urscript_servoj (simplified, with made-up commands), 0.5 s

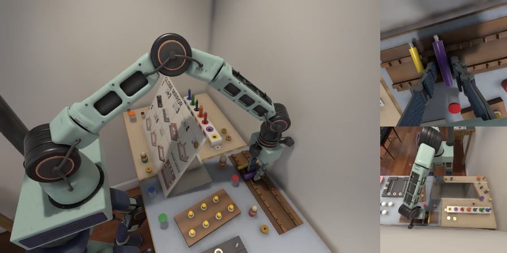R joints -10 58 -31 77 33 54 -29, 619 -85 38, -1 0 -100, 1 -100 0, 31. Torso joints 341. Base. Camera 226 -401 714, 26 67 -70, 93 -37 0
servoj([-0.1803, 1.0079, -0.5451, 1.3495, 0.5732, 0.9494, -0.5014])
rq_move(197)
set_torso([0.341])
set_base([0.000, 0.000, 0.0000])

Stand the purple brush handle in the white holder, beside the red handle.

servoj([-0.1787, 1.0119, -0.5414, 1.3513, 0.5751, 0.9403, -0.5033])
rq_move(238)
